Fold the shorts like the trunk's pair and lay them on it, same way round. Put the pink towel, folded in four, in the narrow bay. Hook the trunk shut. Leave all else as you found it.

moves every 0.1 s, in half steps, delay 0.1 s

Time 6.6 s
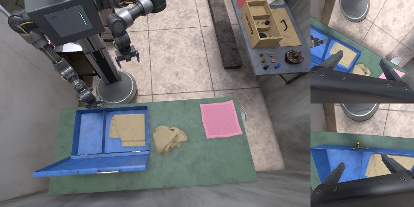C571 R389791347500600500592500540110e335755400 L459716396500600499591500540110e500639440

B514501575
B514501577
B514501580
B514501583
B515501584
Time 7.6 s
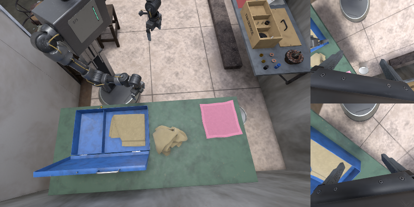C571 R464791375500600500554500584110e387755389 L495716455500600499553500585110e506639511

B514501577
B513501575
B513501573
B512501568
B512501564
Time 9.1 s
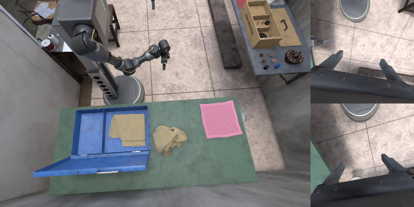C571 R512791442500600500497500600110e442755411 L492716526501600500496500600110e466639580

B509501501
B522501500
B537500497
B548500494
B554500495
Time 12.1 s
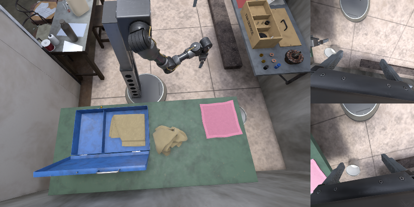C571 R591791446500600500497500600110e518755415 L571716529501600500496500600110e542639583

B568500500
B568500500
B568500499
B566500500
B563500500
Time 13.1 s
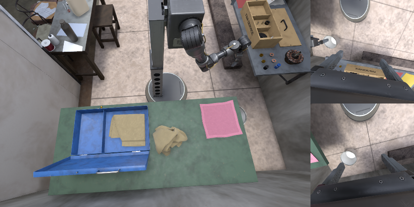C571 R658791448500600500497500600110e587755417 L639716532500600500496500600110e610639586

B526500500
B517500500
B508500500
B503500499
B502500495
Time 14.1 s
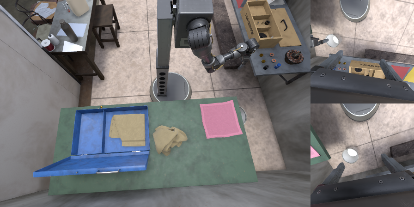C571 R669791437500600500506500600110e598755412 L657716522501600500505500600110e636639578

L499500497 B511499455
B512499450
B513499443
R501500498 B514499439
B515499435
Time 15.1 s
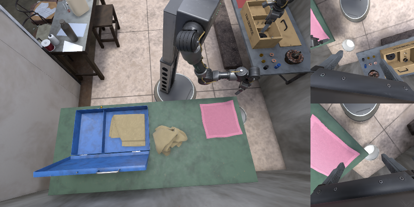C571 R658791378500600500549500587110e584755390 L684716460500600499549500587110e688639524

L498498499 B519498419
B520498417
B520498416
B519498417
B519498418
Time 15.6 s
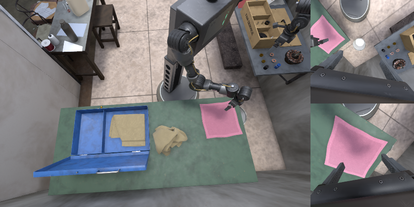C571 R633791341500600500576500565110e565755376 L686716408500600499576500566110e712639462

B519498419
B519498420
B518498424
B517498427
B516498429
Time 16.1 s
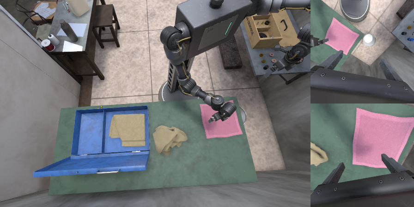C571 R604791319500600500591500542110e551755371 L674716369500600499591500543110e714639419

B515498434
B514498438
L501498503 B513498443
B512498447
B511498453
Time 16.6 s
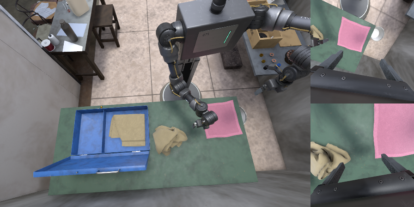C571 R575791306500600500598500519110e535755370 L654716339500600499598500519110e705639376

R502498501 L501500503 B510498458
B508498465
B506498471
B505499476
L503498504 B503499482
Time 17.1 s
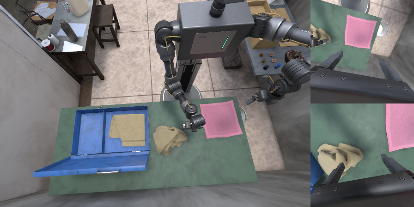C571 R557791302500600500600500504110e525755371 L640716323500600499600500505110e694639349

R504500502 L503500504 B502499489
hold
hold
hold
hold
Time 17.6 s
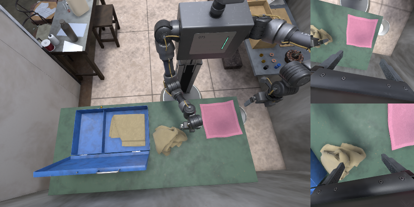C571 R555791302500600500600500503110e525755371 L638716321500600499600500503110e693639347

hold
L498500499
hold
hold
R500500500
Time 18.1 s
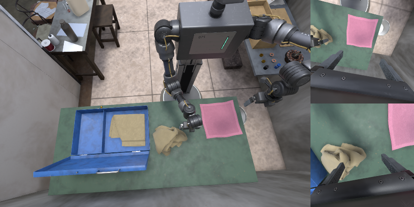C571 R555791302500600500600500502110e524755371 L638716321500600499600500503110e693639346

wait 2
B500500502
B500500512
B500500529
R504498502 L466498496497504514500e506528492 B500500546
L466498496496504516500 B500500558
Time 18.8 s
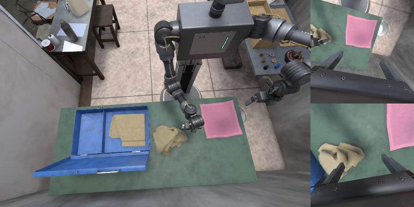C571 R559791301500600500600500506110e527755369 L642716323500600499600500507110e696639351

R508498502 L483498498496502512500 B500500563
B500500564
B501500558
B501500546
L498500499501500498500 B501500531
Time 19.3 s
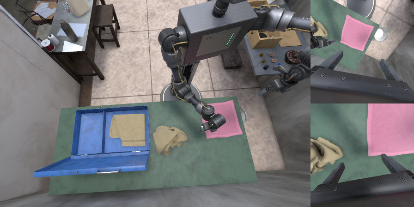C571 R591790302500600500596500529110e543755361 L661716341493600495596508528110e712643381

R495502497 L501502498504500497500 B501500514
R495502497 L535504516510496485500e489470503
hold
hold
hold
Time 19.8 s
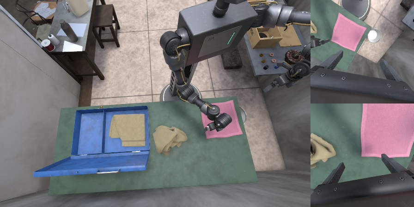C571 R597791303500600500594500534110e547755359 L670716348500600499594501535110e714640389

hold
hold
hold
hold
hold
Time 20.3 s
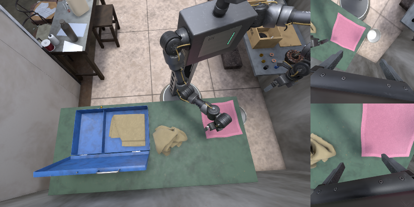C571 R598791303500600500594500534110e547755359 L671716348500600499594500535110e714639389

hold
hold
R500508500e500508500 L500508500e500508500
R500524500e500524500 L500524500e500524500
R500542500e500540500 L500542500e500540500
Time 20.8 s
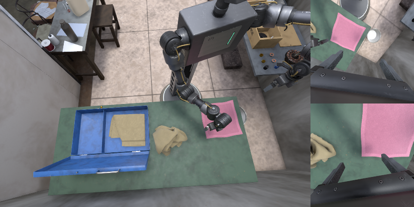C571 R597791303500600500594500534110e547756359 L670717348500600499594500535110e714640389

R500554500e499548502 L500554500e501552498
R500556500e499548502 L500556500e501554498
R500550500e499546502 L500550500e501550498
R500544500e500544500 L500544500e500544500
R499534502e501544498 L500534500e499538502
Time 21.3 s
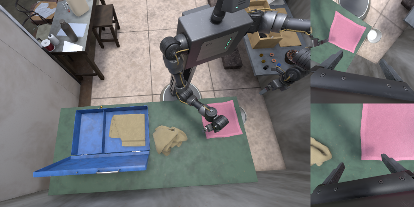C571 R597805303500600500594500534110e547769359 L670730348500600499594500535110e714654389

R499520502e501534498 L499520502e498524504
hold
hold
R500500500
hold
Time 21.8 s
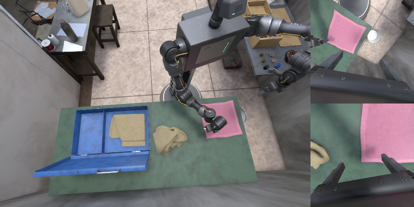C571 R597808303500600500594500534110e547773359 L670733348500600499594500535110e714657389

hold
R503506495500502500460 L497536480500502500460e491508482
R505514491500506500460 L495572461500506500460e486532461
R506518488500506500460 L493592449500506500460
R507520486500506500460 L494594447500506500460
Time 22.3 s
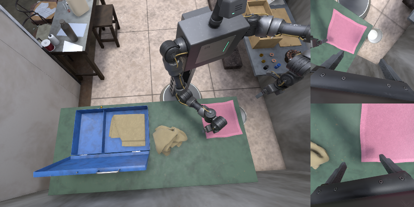C571 R598809302500600500595500533092e547772358 L670740345500600500594500533099e713659386

R508518489500506500460 L495592450500506500460
R507516490500508500474 L493592453500508500466
R507516490500506500500 L493590453498508499500
R507516490500506500500 L494590452498506499500
R508518489500506500500 L493592449498506499500e472554463
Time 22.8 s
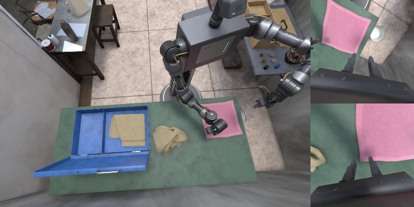C571 R600814299500600500596500527037e549771357 L668763332500600501596500528036e707675374

R506518488500506500500 L493592449497506501500
R506518488500506500500 L494592452498508499500
R508514489498508499500 L494590452500508500500
R509516491498508499500 L494590452500506500500
R507516490500506500500 L494592452497506501500e450560465
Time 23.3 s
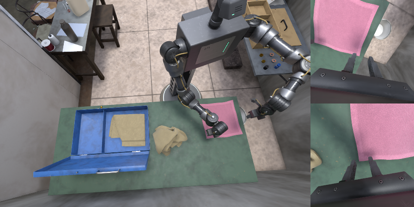C571 R602818296500600500598500522037e551770355 L667786320500600501598500522036e698690364

R508516489500506500500 L494592452497506501500
R508516489500506500500 L495592450498508499500
R507518490500506500500 L494592452498508499500
R506516489500506500500 L492590451498506499500
R506516489500506500500 L494582454500506500500
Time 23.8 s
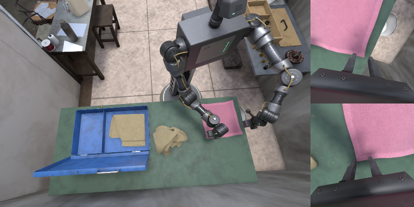C571 R604822294499600500599501516037e554767353 L665809308500600500599500516036e683706356

R506514492500506500500 L494576459
R505510494 L494558468498504499500
L494532481
hold
hold
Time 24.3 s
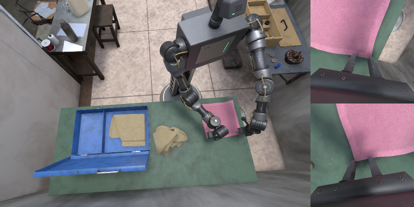C571 R605826292499600500599501512037e556765351 L664825299500600501599500512036e661723352

hold
R501514498 L500512500
R501526498 L500526500e472526506
R500534500 L500534500
R499532502 L500532500
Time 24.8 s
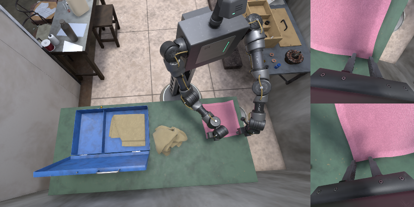C571 R605828292499600500599501513037e556765351 L664828299500600500599500513036e658726353

R499524502 L498524499
R500516500 L500516500
R500512500 L500512500
R500512500 L500512500e505504503
hold
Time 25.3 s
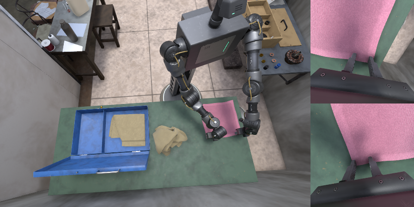C571 R605833292500600500599500513037e557764351 L664833299500600500599500513036e651733355

hold
hold
R500508500501502498490 L500508500500500500490
R500506500501502498490 L500506500500500500490
R498506499500500500490 L500504500500500500490
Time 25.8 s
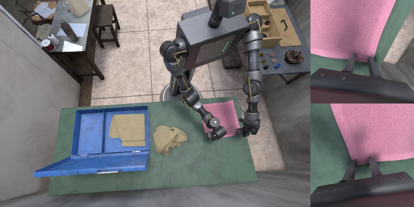C571 R605833292500600500599500512031e557764351 L664833299500600500599500513036e652732355

R498506499501500503490 L504506502502500501490
R498506499502500501490 L504506502500500500490
R496506500502500501491 L504506502500500500490
R496506500500500500491 L504506502500500500490
L502506501500500500492
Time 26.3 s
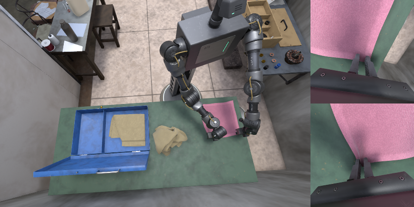C571 R606833292500600500599500512009e557764351 L664833299500600500599500512017e652732355

L501506503501500498493
R496506500501500503495
L499506502502500501495
hold
L499506502500500500500
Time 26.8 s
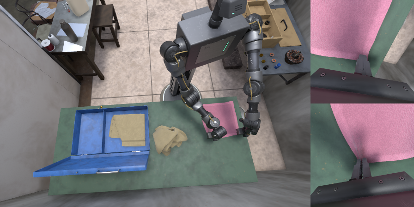C571 R606833292500600500599500513004e557764351 L664833299500600500599500512000e652732355

hold
hold
hold
L499492502
L496482503
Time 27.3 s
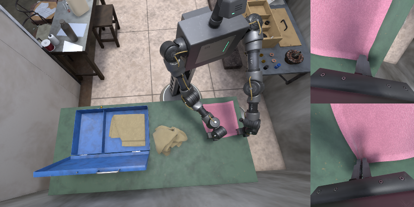C571 R606833292500600500599500513004e557764351 L664833299500600500599500512000e652732355

L497482501
hold
hold
hold
L501500498500500500540
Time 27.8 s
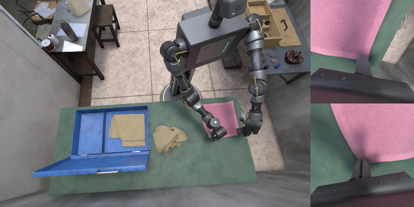C571 R605833292500600500599500513004e557764351 L664831299500600500599500512000e656728353

L500500500500500500540
L500500500500500500540
L498500499500500500540
L499500497500500500528
hold
L500500500
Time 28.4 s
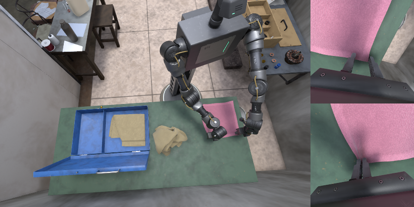C571 R605833292500600500599500513004e557764351 L664830299500600500599500512045e656728353

hold
hold
hold
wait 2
L488508496
L478514495
